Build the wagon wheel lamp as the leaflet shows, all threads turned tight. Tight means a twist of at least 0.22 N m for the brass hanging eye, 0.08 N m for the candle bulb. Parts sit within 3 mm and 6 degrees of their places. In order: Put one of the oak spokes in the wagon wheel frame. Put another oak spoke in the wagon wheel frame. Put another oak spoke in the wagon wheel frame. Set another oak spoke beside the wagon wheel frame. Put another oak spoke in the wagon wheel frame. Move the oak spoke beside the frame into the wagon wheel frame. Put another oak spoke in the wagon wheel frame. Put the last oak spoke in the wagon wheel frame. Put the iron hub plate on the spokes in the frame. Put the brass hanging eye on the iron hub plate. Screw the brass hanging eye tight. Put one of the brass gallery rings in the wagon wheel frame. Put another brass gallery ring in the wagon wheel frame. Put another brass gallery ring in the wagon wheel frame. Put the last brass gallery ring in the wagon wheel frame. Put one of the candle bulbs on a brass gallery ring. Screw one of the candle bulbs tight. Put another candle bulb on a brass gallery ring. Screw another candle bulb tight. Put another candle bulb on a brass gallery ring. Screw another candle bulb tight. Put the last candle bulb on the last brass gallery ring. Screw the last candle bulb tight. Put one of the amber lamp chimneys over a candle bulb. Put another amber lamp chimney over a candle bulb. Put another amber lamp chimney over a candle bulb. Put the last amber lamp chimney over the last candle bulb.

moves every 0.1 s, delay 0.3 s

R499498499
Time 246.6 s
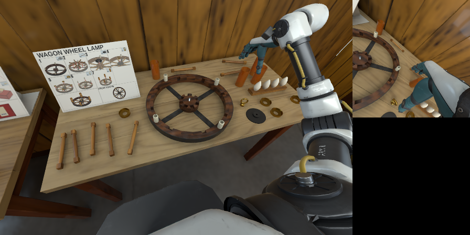C554 R586591385500600500467500594096t515488623i521606624m504606625r487607622l472604602e606581293

hold
Ri501500500r500489501l500498501
Ri502500500m501500500r500458494l502476507
Rm502500500r502436467l506446496
Rm502500500r503448447l507438468
Ri501500500r502475456l504462454
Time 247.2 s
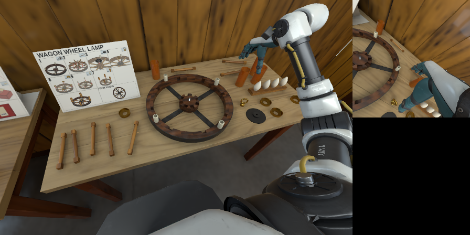C554 R586590385500600500467500594096t515488623i522605624m504606625r487600622l472603603e606582294

Rl502488462
Rl500500484
Rr500501495l501500495
R499495498
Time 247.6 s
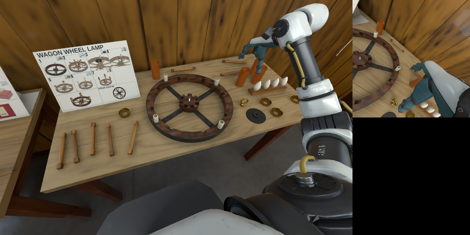C554 R586590385500600500467500594096t515488623i524605624m506606625r490539571l478539565e606582294

R499487498e500490499
R500478498l500500499e499482499
R500470499501500500500e496476501
R499470498e494478503
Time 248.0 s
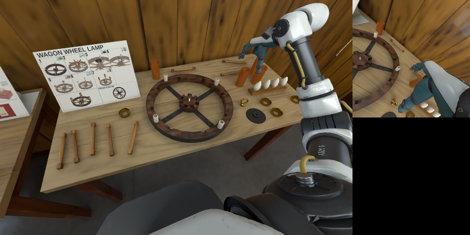C554 R586590385500600500467500594096t515488623i524605624m506606625r490540567l479539560e606582294

R499475499e495481502
R499479499e496482501
R499481499e497482500
R499483499e497482500
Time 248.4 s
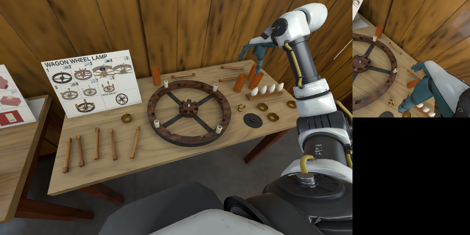C553 R586588387500600501467499594096t515488623i524605624m506606625r490540566l479539560e603583298

R499488499e499483497
hold
R499498499500500500500
hold
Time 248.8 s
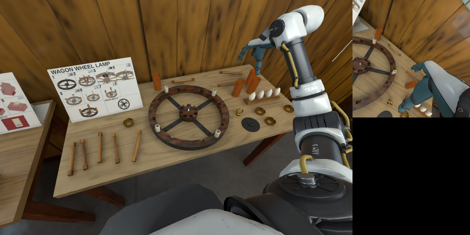C552 R585590389500600500467500594096t515488623i524605624m506606625r490540566l479539560e601584299

R499498499
hold
hold
B501496502
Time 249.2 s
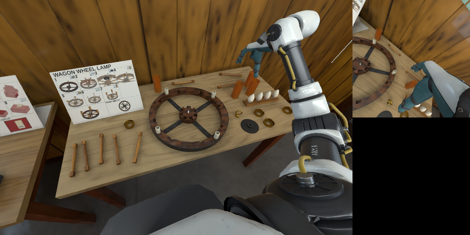C552 R585592389500600500467500594096t515488623i524605624m506606625r490540566l479539560e601585298

B501489506
B502481511
B504474515
B505468519
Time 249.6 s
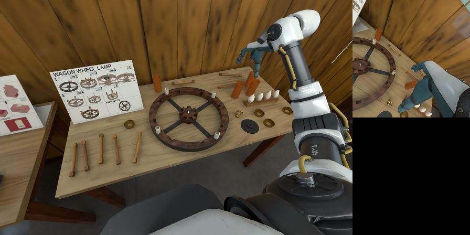C552 R585591389500600500467500594096t515488623i524605624m506606625r490540566l479539560e603584299

B506462522
B506458524
B507454526
B508451529
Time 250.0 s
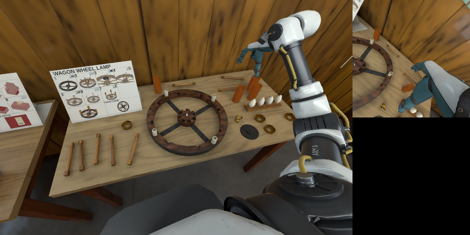C552 R586592389500600500467500594096t515488623i524605624m506606625r490540566l479539560e602584299

B508451529
B507450529
B507451529
B507453528
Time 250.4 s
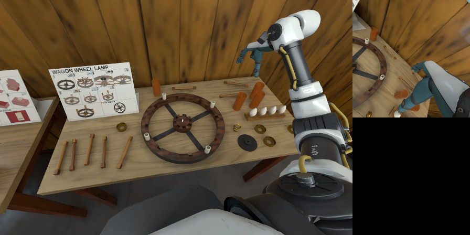C552 R585592389500600500467500594096t515488623i524605624m506606625r490540566l479539560e601584299

B507457525
B506461522
B505466519
B504473516
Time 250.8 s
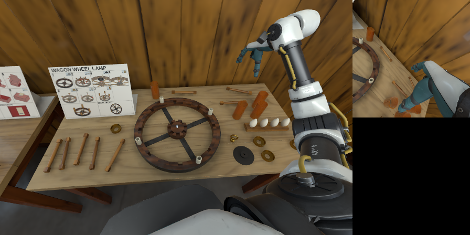C552 R584592389500600500467500594096t515488623i524605624m506606625r490540566l479539560e600585298

B503480512
B501487507
B500494503
hold
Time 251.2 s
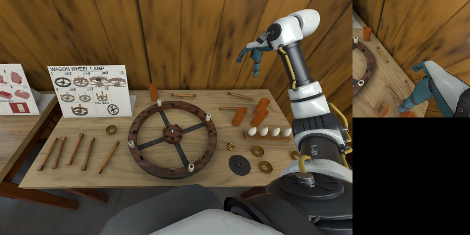C552 R584592389500600500467500594096t515488623i524605624m506606625r490540566l479539560e600585298

hold
hold
hold
hold
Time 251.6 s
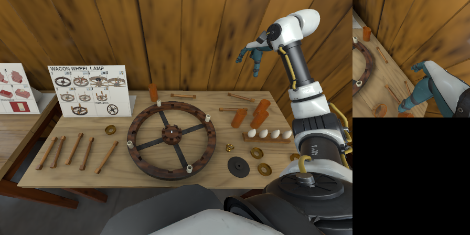C552 R584591389500600500467500594096t515488623i524605624m506606625r490540566l479539560e601585299

hold
hold
hold
R501510500500501500500t500504501i500494501m500495500
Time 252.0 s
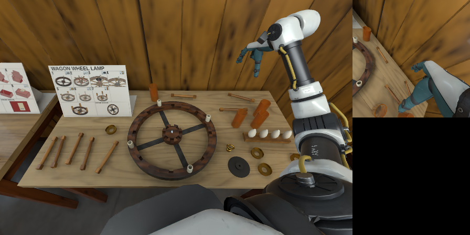C552 R585592389500600500467500594096t515488623i524605624m506606625r490540566l479539560e601584298

R504525503500503500500t500512501i500485501m500488500
R507538505500505500500t500511501i500486501m500488500
R508544506500506500500t500513500i500489500m500488500
R508549506500507500500t500512500i500489500m500488500
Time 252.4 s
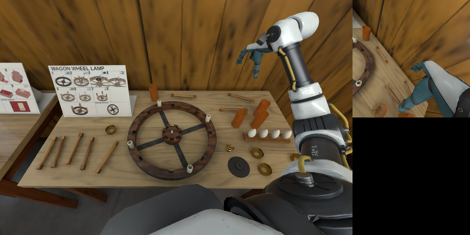C552 R585595389500600500468500595096t515490624i524602625m506604625r490540566l479539560e602585298

R508551506500507500500t500513500i500489500m500488500
R508551507501508499500t500513500i500489500m500488500
R508550507501509499500t500511500i500488500m500488500
R508550506500509500500t500510500i500488500m500488500
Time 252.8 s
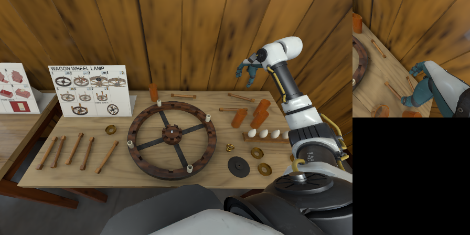C552 R589616393499600500477500597060t515508624i524583626m506585625r490540566l479539560e600593293

R508551506500509500500t500509500i500494500m500490500
R508550507500508499500t500504500i500496500m500495500
R508550507501507499500t500503500m500497500
R508547506501507500500t500499500
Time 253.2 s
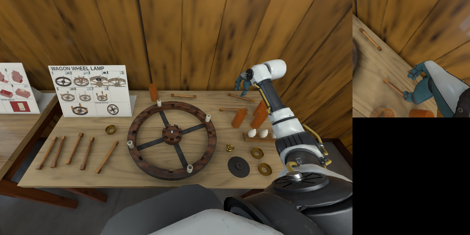C552 R593634395499600500488500599036t515520624i524570626m506572625r490540566l479539560e595600292

R507543505501506500500t500506499i500496499m500496499r500501499l500500499
R506534504500505499500t500503500i500500499m500499500r500501500l501500500
R504526503500503499500t500502500i500501500
R501514501
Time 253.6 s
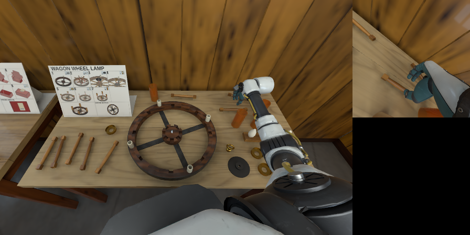C552 R597657398499600500498500600029t515524624i524567626m506568625r490540566l479539559e584607295

Rm500501500
hold
hold
hold
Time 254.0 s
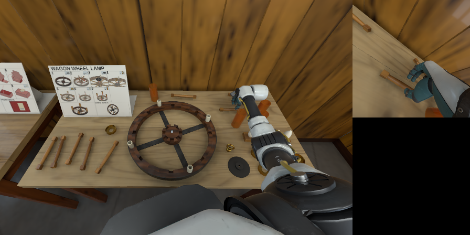C552 R598665400500600499501501600027t515526624i524568626m506567625r490541566l479539560e580607298

hold
hold
R500496498
R500495498
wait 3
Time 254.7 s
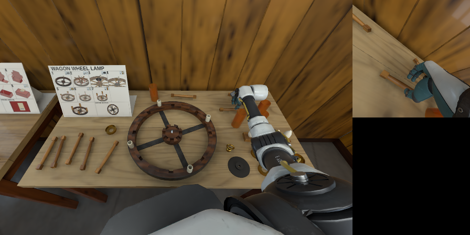C552 R598664399500600500501500600027t515526624i524568626m506568625r490541566l479539560e581607297

R499509499
R500519500
R499523499
R500517499
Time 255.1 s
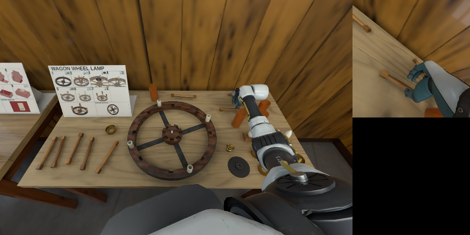C552 R598665400500600500501500600027t515526624i524568626m506568625r490541566l479539560e580607298

R499509498
R499502498
hold
hold
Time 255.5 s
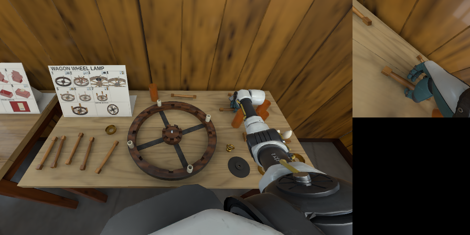C552 R598673400500600500501500600027t515526624i524568626m506568625r490541566l479539560e577607300

Rt500505500i500494500m500495500
hold
Rt500505500i500494500m500495500
Rt500504500i500494500m500495500
Rt500504500i500494500m500495500
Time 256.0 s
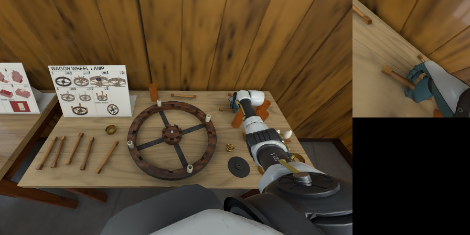C552 R598674400500600500501500600023t515528624i524566626m506565625r490541566l479539560e576607301

Rt500499500i500498500m500495500
Rt500504499i499498499m500499499r500500499
Rt501510497i499497498m500498498r500500497l500500498
R500495499500499500500t501513496i499496498m500498498l500500497
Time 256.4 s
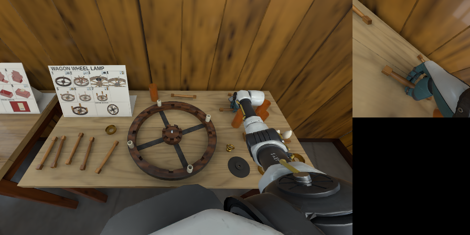C552 R598673400500600500501500600015t515531625i524560626m506561626r490541566l479539560e576607301

R500482499t501511497m500497498r500500497
R499467499501497500500i499494498m500495498r500500497l501500497
R494454497501491500500r500500497
R485449495500486500500r500500497l501501498
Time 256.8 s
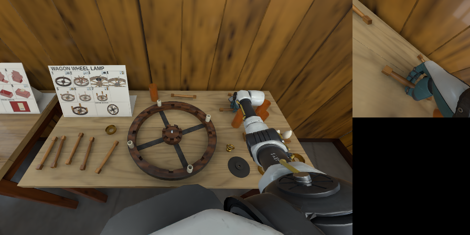C552 R598673400500600499500501600013t515532624i524560625m506561625r490541564l479539557e577607300

R468459493499482500500r500500497l500500498
R452475490499479500500
R442488489500476500500r500501497l500500498
R439494488500475500500
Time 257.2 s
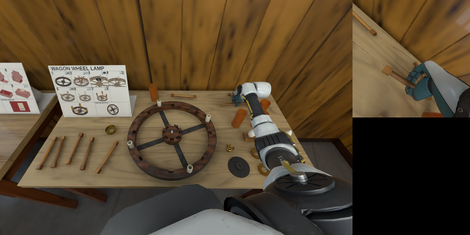C552 R596658399500600500490500600013t515532624i523560625m506560625r490540561l479539555e583606297

R439498488500474501500
R439498488500473501500r500501499l500501499
R439498488500472501500
R440498489499472500500
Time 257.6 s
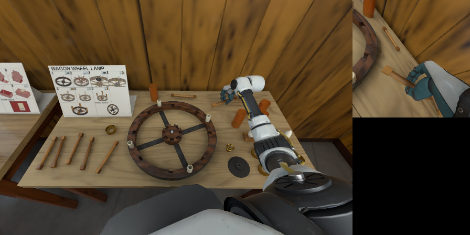C552 R572652395501600500456500590013t515532624i523560625m506560625r490541557l479539552e580610295

R439497489499472500500r499501499l500501499
R439498488500472500500
R440498488500473500500
R440498488500474500500
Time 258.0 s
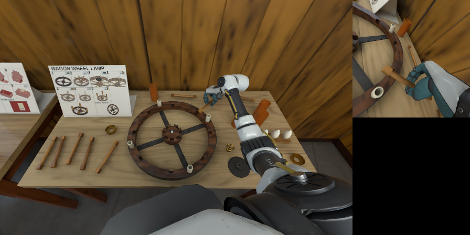C552 R548652391501600500425501566013t515532624i523560625m506560625r490542557l478540552e567613299

R440498488500475500500
R441500488500477500500
R443505489500479500500
R449512490500482500500
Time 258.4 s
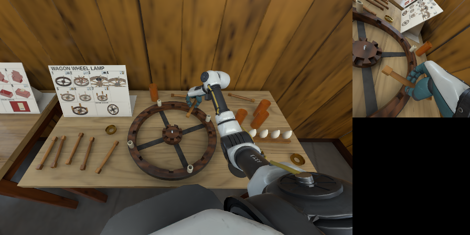C552 R524652387501600500406501535013t515532624i523560625m506560625r490542556l478541551e550612303

R467519492500487500500
R483521495500491500500
R495515497
R498505499500498501500
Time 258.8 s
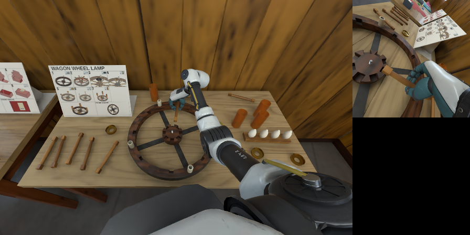C552 R503656383501600500400501507013t515532624i523560625m506560625r490542556l478541551e536609306

R500499499
hold
hold
R500499499500501497500
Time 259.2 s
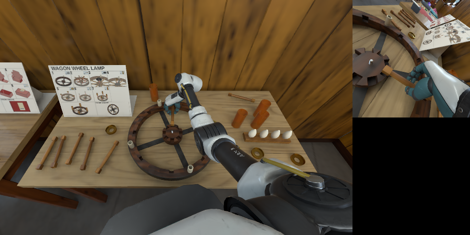C552 R501661383500600500400500501013t515532624i523560625m506560625r490542556l478541551e534607307

R500501500500501495500
R499501500
R500501500500500498500
R500502499
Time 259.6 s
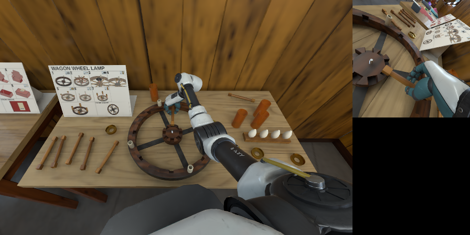C552 R501661383502600500400502502013t515532624i523560625m506560625r490542556l478541551e534607308

R500504498
R499502498
hold
hold
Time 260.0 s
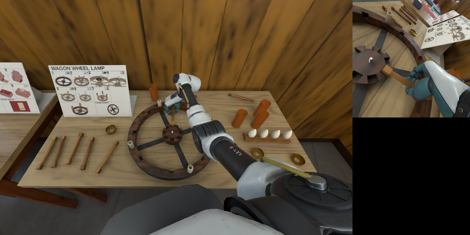C552 R501663383505600499400505502013t515532624i523560625m506560625r490542556l478541551e533606308

Rt501511497i500495499l500501500
hold
hold
hold
hold
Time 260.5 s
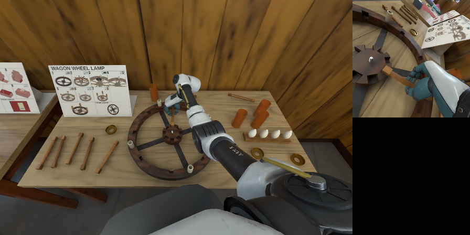C552 R501664383505600499400505502013t515532624i524560625m506560625r490543556l478542551e532606308

R499499498
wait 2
R500498499
hold
R500500499
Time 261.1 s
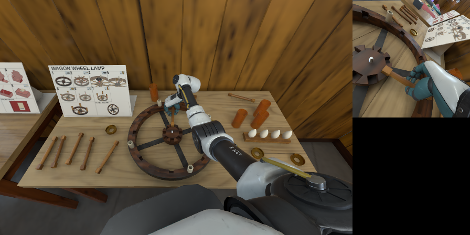C552 R501664383505600499400505502013t515532624i524560626m506560625r490543556l478542551e532606308

R499504499499500499500
R499507499
R499507499499500499500
R500505498
hold
